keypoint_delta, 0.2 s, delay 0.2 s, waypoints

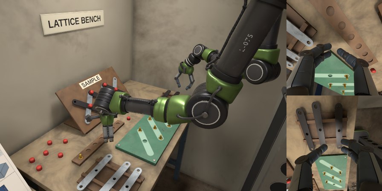R 274 494 1067, 1 100 0, 90 -1 -44, 34, tips 0 -26 145, 12 25 146, -12 25 146. L -126 563 652, 1 100 0, -22 0 98, 13, tips 0 16 145, 12 -15 146, -12 -14 146. Base. Camera 613, 2 47 88, 100 -5 0

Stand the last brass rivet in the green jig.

R501500500503500499495501503t500500500i500500500m500500500 L415504435499499495502499505t500500500i500500500m500500500 B500500500
